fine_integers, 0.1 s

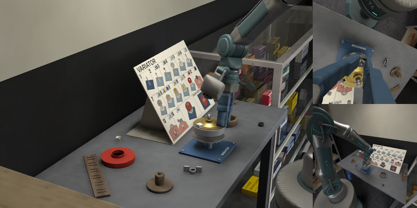R 388 41 112, -8 25 -97, -32 91 26, 14. Base. Camera -420 1112 719, 67 -64 -38, -70 -72 -1
38753,4142,11157,5161,-30371,-4075,1435,0,0,0

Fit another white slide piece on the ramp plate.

38624,4345,11151,4502,-30521,-4095,42,-24,3,1
